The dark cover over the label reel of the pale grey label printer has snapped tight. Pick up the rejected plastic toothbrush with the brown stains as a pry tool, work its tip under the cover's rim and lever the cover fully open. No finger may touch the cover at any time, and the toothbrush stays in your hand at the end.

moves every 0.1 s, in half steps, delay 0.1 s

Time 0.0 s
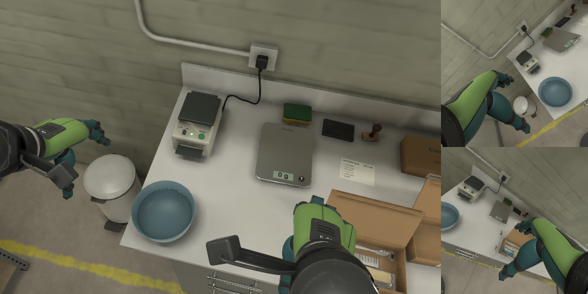C557 R531620284500600500535500594096t515488623i521606624m504606625r487607622l472604602e563608195 L442630323500600500467500406096t515512623i521394624m504394625r487393622l472396602e349597298

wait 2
Li501500500r500511501l500502501
Li502500500m501500500r500542494l502524507
Li502500500m502500500r502563467l506554496
Lr503550448l507560468
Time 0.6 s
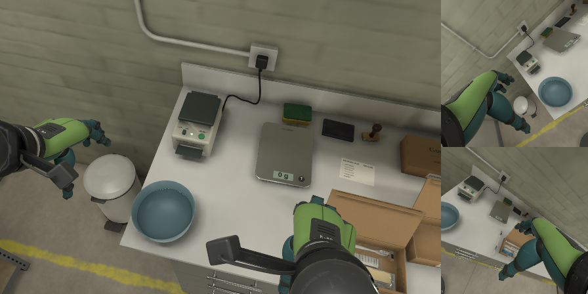C557 R531620284500600500535500594096t515488623i521606624m504606625r487607622l472604602e563608195 L442630323500600500467500406096t515512623i523395624m505394625r487424620l473412608e349597298

Ll505538455
Ll501511465
Ll500500486
Lr500500498l500498495
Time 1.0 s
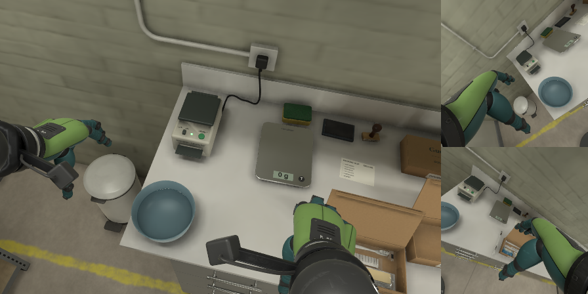C557 R531620284500600500535500594096t515488623i521606624m504606625r487607622l472604602e563608195 L442630323500600500467500406096t515512623i523394624m506394625r490461571l478462564e349597298

Lr500499496l501499497
L500500504498502498500r500499496
L499502512496502496500r500500498l500500499
L497506520492504492500r500500499e491528509
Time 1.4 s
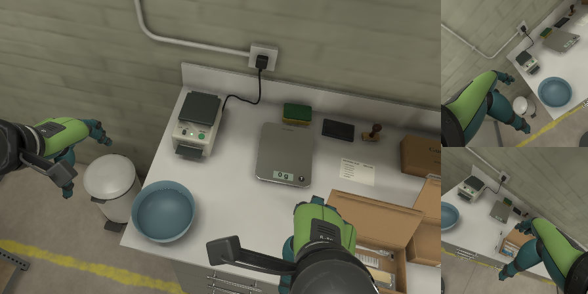C557 R531620284500600500535500594096t515488623i521606624m504606625r487607622l472604602e563608195 L442630324501600499466500406096t515512623i523394624m506394625r490460567l479461560e349598298

L498508528489506491500e489540513
L498510536487508489500e489552519
L503516542485512487500e491562525
L507524546485516485500e498572528
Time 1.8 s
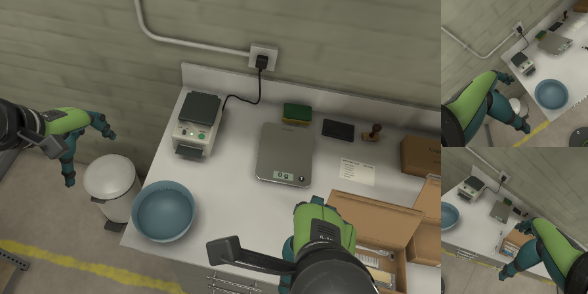C557 R531620284500600500535500594096t515488623i521606624m504606625r487607622l472604602e563608195 L442632330508599490460494408096t515512623i523394624m506394625r490460566l479461560e346606302

L515532549485520483500e504580534
L525540553485522481500e514584537
L537548552485526481500e527586542
L551556547487530483500e541588548
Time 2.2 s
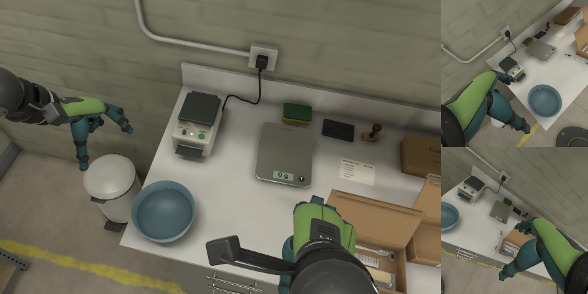C557 R531620284500600500535500594096t515488623i521606624m504606625r487607622l472604602e563608195 L446640341519595476445490417096t515512623i523394624m506394625r490460566l479461560e347624309

L567562540489534483500e555582549
L586566533493538484500e569576550
L602568524497538486500e583566549
L615564509501540488500e593552546
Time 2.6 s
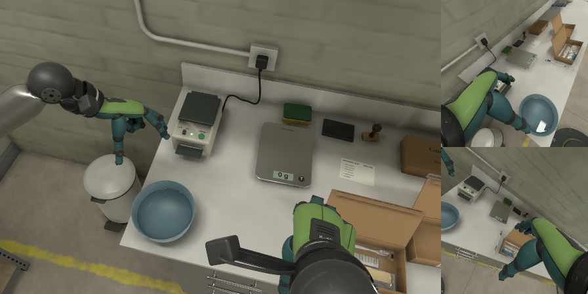C557 R531620284500600500535500594096t515488623i521606624m504606625r487607622l472604602e563608195 L463653349522590463423492436096t515512623i523394624m506394625r490460566l479461560e360642320

L624560497507542490500e603540542
L629554486511542491500e608526538
L631550478516544493500e612512531
L628542470520542495500e612498525
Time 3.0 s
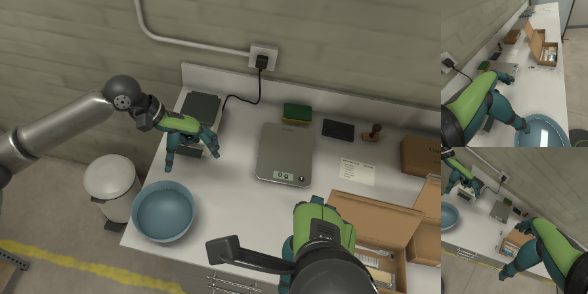C557 R531620284500600500535500594096t515488623i521606624m504606625r487607622l472604602e563607195 L491666348515591461406500465096t515512623i523394624m506394625r490460566l479461560e383652330

L620536465524540499500e609488517
L610530463526538498500e603480512
L600522466526534498500e594474504
L584516471526530500500e584470499
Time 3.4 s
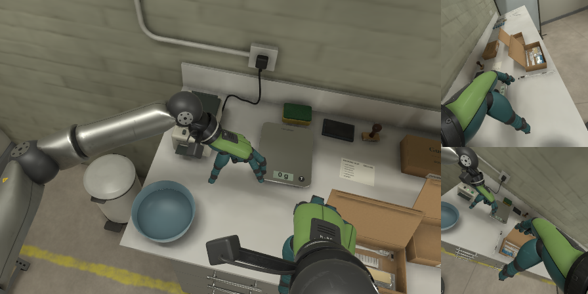C557 R531620284500600500535500594096t515488623i521606624m504606625r487607622l472604602e563607195 L516674341505597475400505496096t515512623i523394624m506394625r490460566l479461560e407649334

L571512474526526500500e572468496
L559508478524524501500e560470494
L547506485520520501500e550474493
L535504488516514501500e538480494
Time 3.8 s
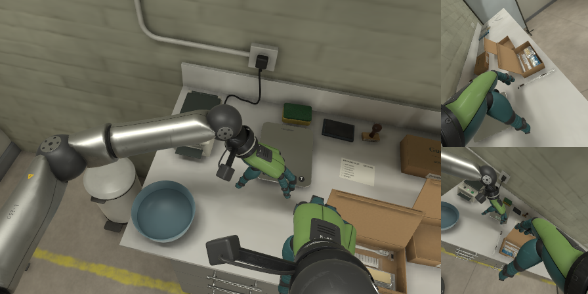C557 R531620284500600500535500594096t515488623i521606624m504606625r487607622l472604602e563607195 L531676336501600493401502517096t515512623i523394624m506394625r490460566l479461560e424643334

L524500493512508499500e524486495
L512500497506504500500e512492497
L504500498502502500500
hold
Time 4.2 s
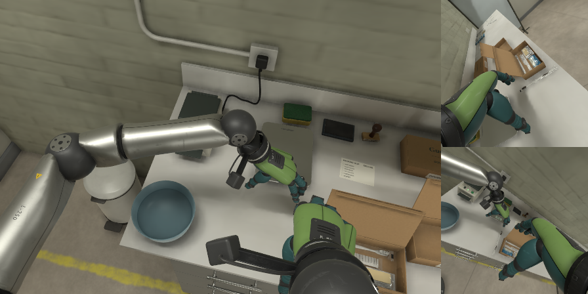C557 R531620284500600500535500594096t515488623i521606624m504606625r487607622l472604602e563608195 L536677335500600500403500523096t515512623i523394624m506394625r490460566l479461560e430639332

L500500500
hold
L502504500t500497501i500506501m500503500
L512516499t500491501i500512501m500509500
L522530501t500488501i501513501m500512500
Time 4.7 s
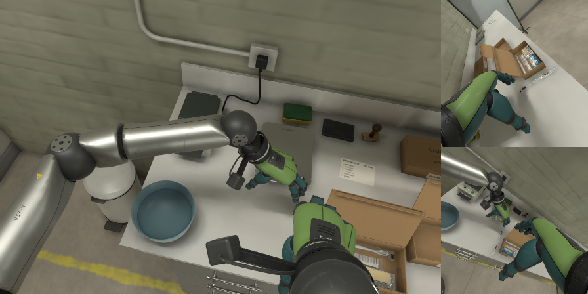C557 R531620284500600500535500594096t515488623i521606624m504606625r487607622l472604602e563608195 L536677335500600500403500523096t515511624i523399625m506396625r490460566l479461560e431639332

L530542502t500489500i501505500m500512500
L536546502t500496500i500503500m500505500
L536548502t500498500
L534548502t500493501i500505500m500503500r500500499l500500499
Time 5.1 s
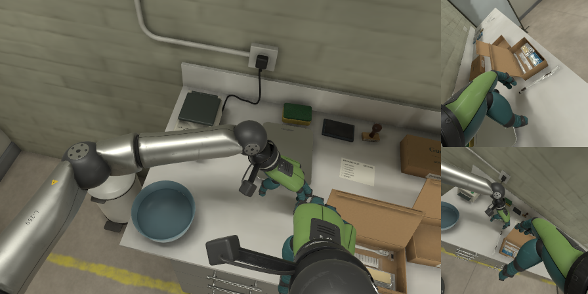C557 R531620284500600500535500594096t515488623i521606624m504606625r487607622l472604602e563608195 L543687336500600500403500523076t515499624i524408626m506408625r490460566l479461560e437644330

L534550502500498500500t500499500i500499500m501500500r499500500l501500500
L532550502t500495500i500501500m500503500r500500499l500500499
L530554500t500502500i500499500m501500500r500500501l500500501e533520482
L526554500m500501500e531518482
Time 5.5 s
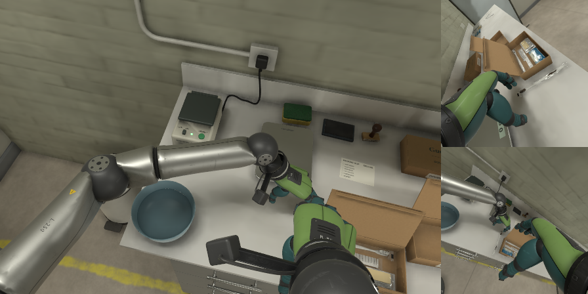C557 R531620284500600500535500594096t515488623i521606624m504606625r487607622l472604602e563607195 L551698336499600499402500522070t515495625i524410626m506410625r490460566l479461559e445649326

L522556501m500499500
L516552501
L510538499r500500499l500500499
L506522500
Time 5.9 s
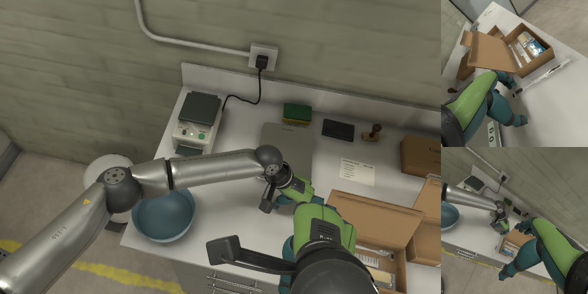C557 R531620284500600500535500594096t515488623i521606624m504606625r487607622l472604602e563608195 L555710336500600500402500522073t515497625i524410626m506409625r490460567l478461560e452655321

L502510502
hold
hold
hold
L502500498
